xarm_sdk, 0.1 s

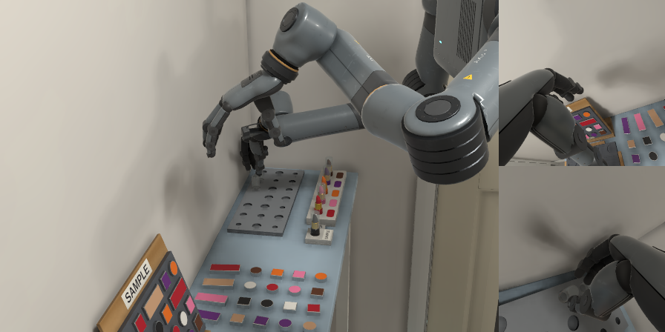R 474 -466 61, 0 0 -100, 40 -92 0, 27, tips 17 25 124, 25 69 125, 6 69 125, -13 40 67. L 514 75 363, 0 0 -100, -100 0 0, 96, tips 17 13 122, 29 -106 123, 6 -107 125, -18 -107 121. Base. Camera 552 1168 821, -4 -91 -42, -100 6 -4
right.set_servo_cartesian([474.2, -465.7, 60.9, -179.8, -0.1, 23.7])
right.set_gripper_position(241)
right.move_thumb(16.6, 24.8, 123.6)
right.move_index(25.5, 68.5, 124.9)
right.move_middle(5.6, 68.5, 124.9)
right.move_ring(-13.1, 40.2, 66.6)
left.set_servo_cartesian([513.9, 74.9, 363.4, -180.0, 0.0, -90.0])
left.set_gripper_position(850)
left.move_thumb(16.9, 12.6, 122.0)
left.move_index(29.1, -106.0, 123.5)
left.move_middle(5.6, -106.9, 124.6)
left.move_ring(-18.0, -107.0, 121.0)
base.move(0.0, 0.0, 0.0)

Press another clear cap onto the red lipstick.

right.set_servo_cartesian([473.8, -466.2, 43.4, -179.8, -0.1, 23.7])
right.set_gripper_position(243)
right.move_thumb(16.5, 24.6, 123.6)
right.move_index(25.2, 68.5, 124.9)
right.move_middle(5.6, 68.4, 125.0)
right.move_ring(-13.3, 40.4, 66.0)
left.set_servo_cartesian([514.1, 75.1, 363.3, -180.0, 0.0, -90.0])
base.move(-0.1, 0.0, 0.0)
